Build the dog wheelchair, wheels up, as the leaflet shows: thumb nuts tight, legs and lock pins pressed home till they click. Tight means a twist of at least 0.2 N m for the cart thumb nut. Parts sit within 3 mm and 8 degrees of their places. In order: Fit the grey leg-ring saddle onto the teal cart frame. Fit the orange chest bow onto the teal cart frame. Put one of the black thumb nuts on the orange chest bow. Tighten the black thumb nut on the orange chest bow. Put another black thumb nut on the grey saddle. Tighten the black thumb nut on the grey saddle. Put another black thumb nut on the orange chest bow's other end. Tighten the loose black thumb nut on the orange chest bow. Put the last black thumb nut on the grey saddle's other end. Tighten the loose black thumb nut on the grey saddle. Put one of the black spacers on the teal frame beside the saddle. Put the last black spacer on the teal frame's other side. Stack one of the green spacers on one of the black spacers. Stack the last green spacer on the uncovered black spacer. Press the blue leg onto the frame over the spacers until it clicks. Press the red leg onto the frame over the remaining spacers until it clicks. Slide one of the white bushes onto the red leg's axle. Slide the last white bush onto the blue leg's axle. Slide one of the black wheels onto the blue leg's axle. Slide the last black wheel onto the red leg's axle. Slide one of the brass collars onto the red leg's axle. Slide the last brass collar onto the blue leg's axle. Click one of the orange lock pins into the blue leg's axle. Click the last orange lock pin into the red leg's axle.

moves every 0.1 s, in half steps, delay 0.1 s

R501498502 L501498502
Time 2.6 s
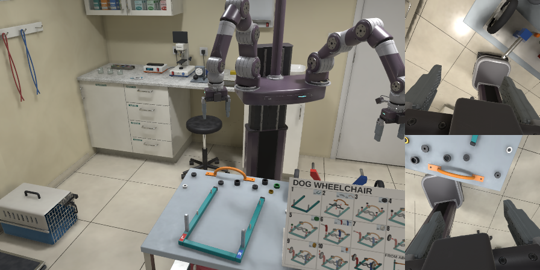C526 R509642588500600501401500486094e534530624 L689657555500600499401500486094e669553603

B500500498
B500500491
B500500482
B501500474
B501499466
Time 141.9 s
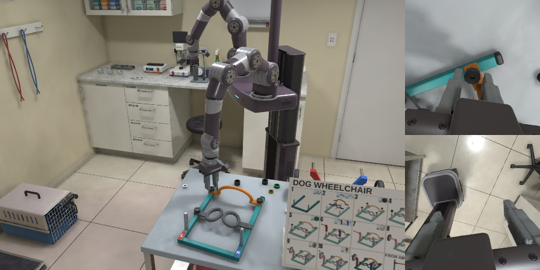C526 R481642743501600500477500597094e519531721 L502711549501600500569500572032e515586563

L500498500498388501500
L502498499500388500500
L502498501500388500500
L502498501499388498500
L500498500499390498500
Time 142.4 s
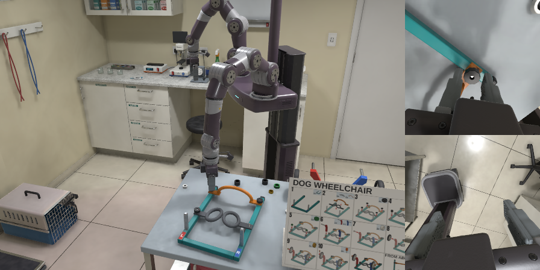C526 R481642743501600500477500597094e519531722 L502711549500600500479500598032e515586563

L500498500500388500500
L502498501500386500500
L502498501500390500500
L502500501498390501500
L500500500498388501500
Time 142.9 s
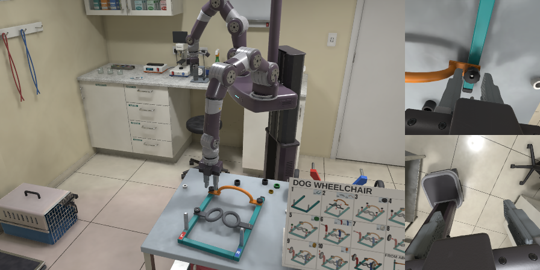C526 R481642743501600500477500597094e519531721 L502711549500600501402500518032e516586563

L501498502500388500500
L502498501500388500500
L502498501500388500500
L502498501500388500500
Re498500501 L502498501499390498500e504502505
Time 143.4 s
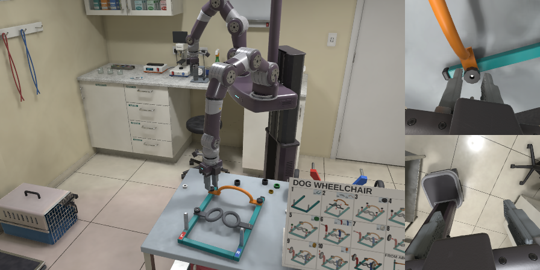C526 R481642743501600500477500597094e519531721 L502711549499600500430500428032e515586563

L500498500499390498500
L500498500498388501500
L502498499498396501500
L502498501500436500500
L502498501500478500500
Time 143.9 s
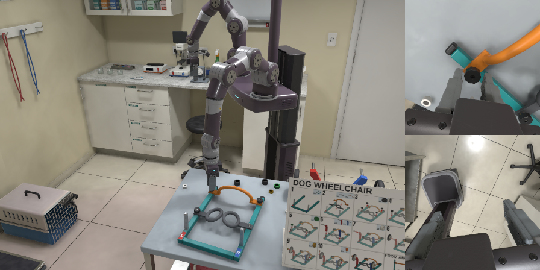C526 R481642743501600500477500597094e519531722 L502711549500600500528500404032e516586563

hold
hold
L503502503
L503506503
L502512501
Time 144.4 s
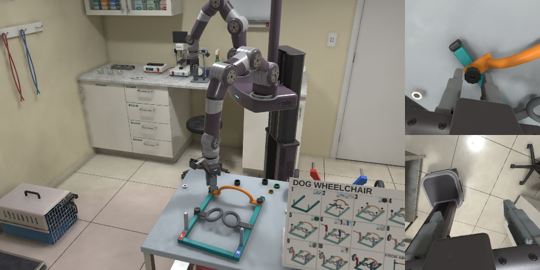C526 R481642743501600500477500597094e519531722 L502711550500600500537500407032e516587563

L502516501500500500468
L502510501
L502502501
hold
L502502501500508500500
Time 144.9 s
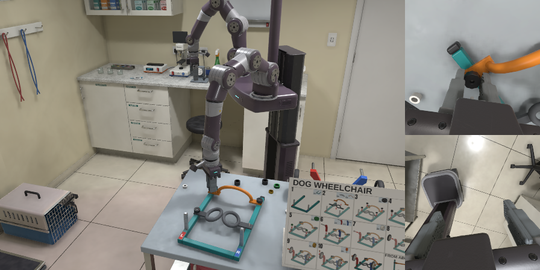C526 R481642743501600500477500597094e519531722 L502713550500600500537500407026e515589563

L502502501500548500500
L502502501500592500500
L502502501500610500500
L503502503501612502500
L503502503502612501500
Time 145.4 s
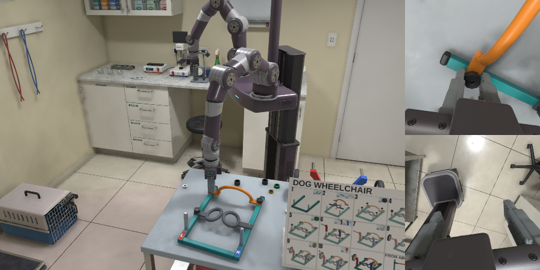C526 R481642743501600500477500597094e519531722 L502714550500600500480500402026e515589563

L503502503502612499500
L503502503500614500500
L503502503500614500500
L503502503502612499500
L503502503502614499500
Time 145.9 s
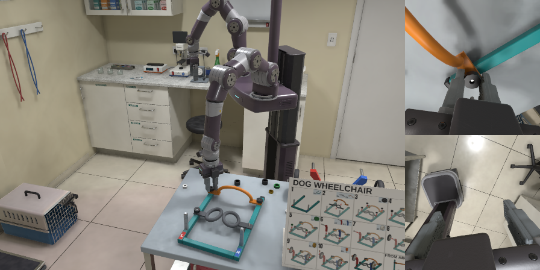C526 R481642743501600500477500597094e519531722 L502714549500600500402500481026e516589563

L506502505502614499500
L506502505502614499500
L506502505502614499500
L506502505502612499500
L505502503502612499500
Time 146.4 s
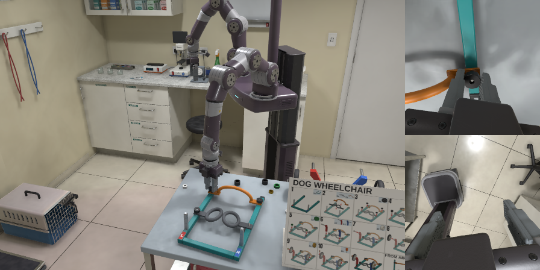C526 R481642743501600500477500597094e519531722 L502714549500600500437500577026e516589564

L505502503502614499500
L505502503502614499500
L505502503502614499500
L507502502502612499500
L507502502502612499500
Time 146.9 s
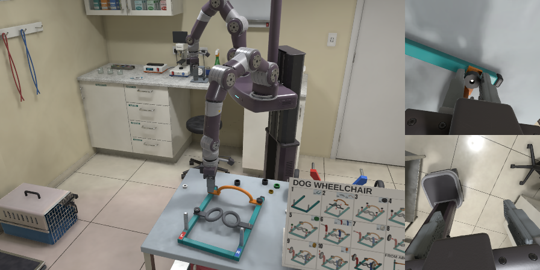C526 R481642743501600500477500597094e519531722 L502714550500600499538501592026e515589564

L507502502502614499500
L504502501502614499500
L504502501502612499500
L504502501502612499500
L504502501500614500500
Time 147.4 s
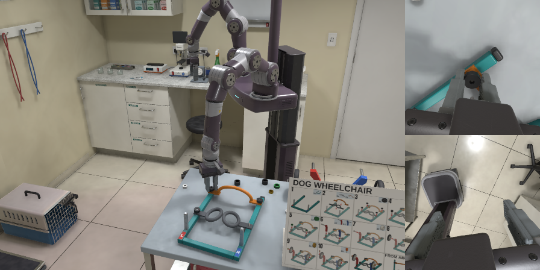C526 R481642743501600500477500597094e519531722 L502714550500600500599500510026e515589563

L504502501500606500510
L504502501500566500506
hold
L501488498
L502476499500492500500
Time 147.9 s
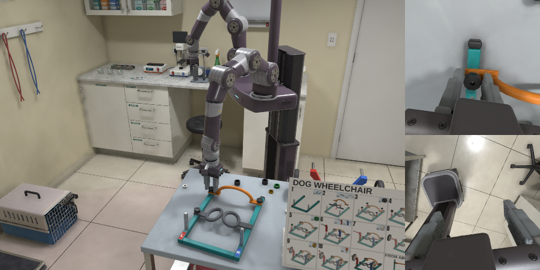C526 R481642743501600500477500597094e519531722 L502714550500600500587500451032e515589563

L502480501500450500500
L502492501500406500500
L502498501500388500500
L501500502499386498500
L502500501499384498500
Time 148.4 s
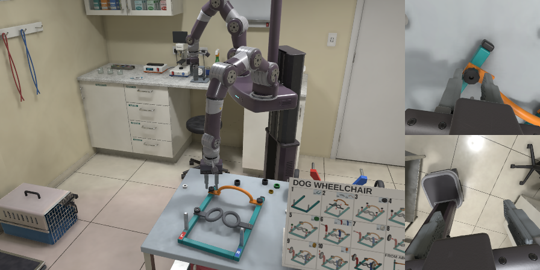C526 R481642743501600500477500597094e519531722 L502711550500600500598500519032e516586564

L502498501500382500500
L502498501500382500500
L502498501499384498500
L502498499499386498500
L500498500500384500500
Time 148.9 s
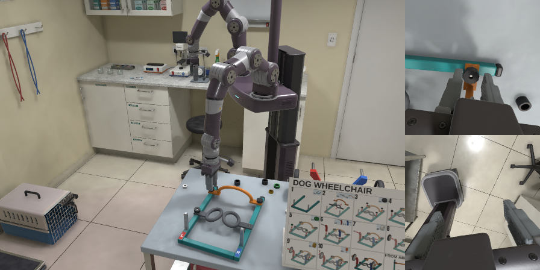C526 R481642743501600500477500597094e519531722 L502711550501600500526500597032e516586564

L501500502500384500500
L502498501500384500500
L502498499498386501500
L502498499499384498500
L501498502500384500500
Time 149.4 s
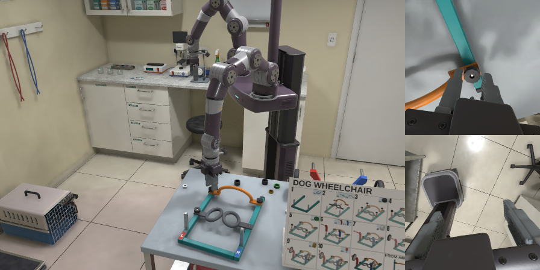C526 R481642743501600500477500597094e519531722 L502711550500600500433500574032e516586564

L501498502500384500500
L502500501500384500500
L502500501500384500500
L502498501500384500500
L502498499499384498500
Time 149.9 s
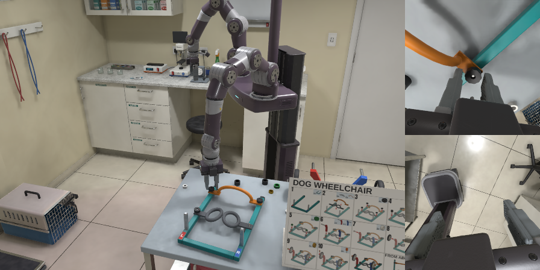C526 R481642743501600500477500597094e519531722 L502711550500600501408500461032e516586563

L500498500499386498500
L501498502498386501500
L502498501498384501500
L502498499500392500500
L502498499500434500500
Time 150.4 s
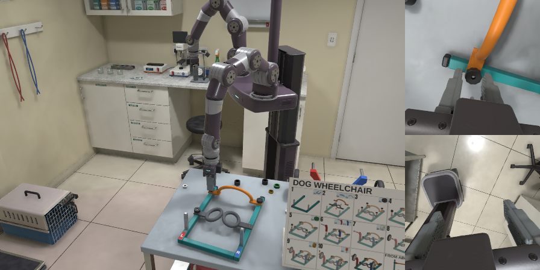C526 R481642743501600500477500597094e519531722 L502711550500600500484500401032e516586563

L502498501500478500500
hold
hold
L501512502
L501522502500502500468
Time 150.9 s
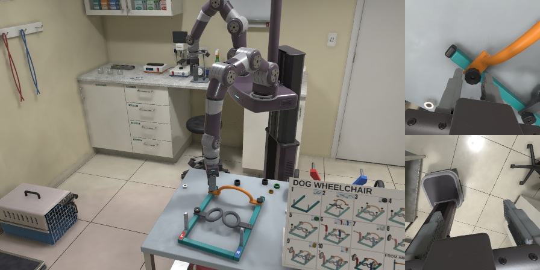C526 R481642743501600500477500597094e519531722 L502711550499600500514500401032e515586563

L501514502
L503508503
hold
L503508503500508500500
L503508503500548500500
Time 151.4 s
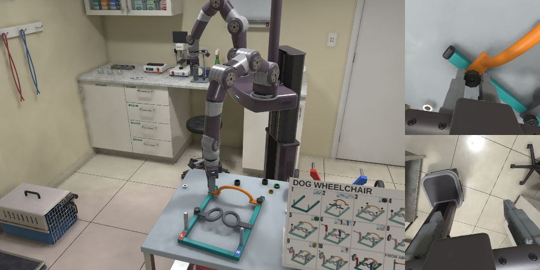C526 R481642743501600500477500597094e519531722 L502713550499600500512500401025e515588563

L503508503500592500500
L503508503502614499500
L503508503502618499500
L503508503502616499500
L503508503502616499500
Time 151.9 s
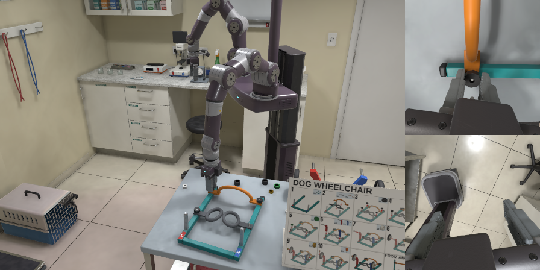C526 R481642743501600500477500597094e519531722 L502713550499600500429499429025e515589563

L503508503502616499500
L503508503502616499500
L503508503502616499500
L503508503502618499500
L503508503502616499500
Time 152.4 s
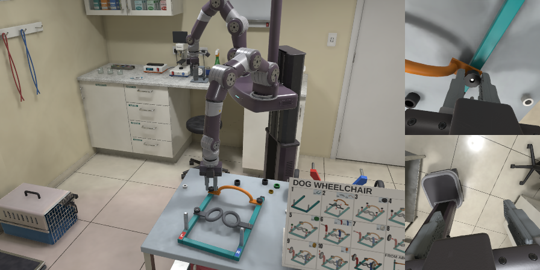C526 R481642743501600500477500597094e519531722 L502713550500600500402500521025e515589563

L503508503502618499500
L503508503502618499500
L505508503502616499500
L505508503502616499500
L505508503502616499500
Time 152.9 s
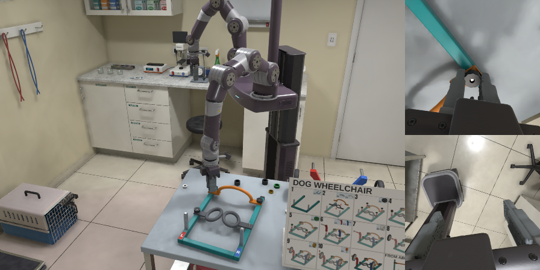C526 R481642743501600500477500597094e519531722 L502713550500600500486500599025e515589563

L505508503502616499500
L505508503502616501500
L505508503502618501500
L505508503500616500500
L504506501500618500500
